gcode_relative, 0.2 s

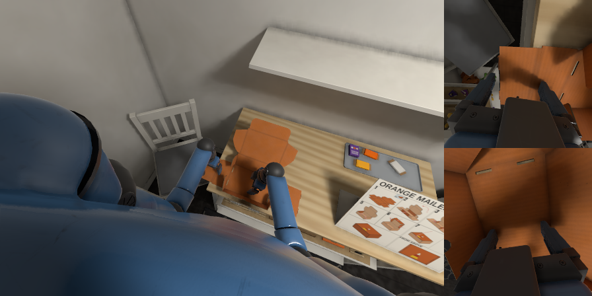R 417 -18 18, 1 24 -97, 100 -2 0, 93. L 416 219 14, -1 -5 -100, -11 -99 5, 94. Base. Camera 88 25 900, 46 18 -87, 37 -93 0

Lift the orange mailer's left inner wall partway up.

T1 G91 G1 X0.0 Y0.0 Z0.0 A0.0 B0.0 C0.0 S94.0
T2 G91 G1 X-0.4 Y-7.9 Z-0.9 A0.1 B0.0 C0.1 S94.0
